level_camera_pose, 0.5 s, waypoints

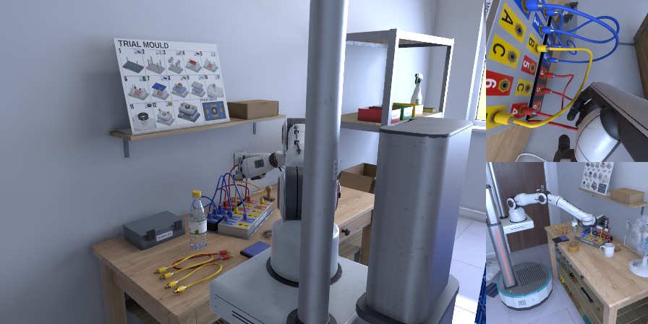R 12 499 1615, -28 54 79, -95 -3 -32, 20, tips 24 37 154, 24 95 156, 9 62 106, -14 57 94, -31 56 84. Base. Camera 641, 0 25 97, 100 0 0
R503625654472554579405497468020t500500500i500500500m500500500r500500500l500500500 B500500500

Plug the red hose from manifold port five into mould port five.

R503624654470546584405497468019t500499500l501500500
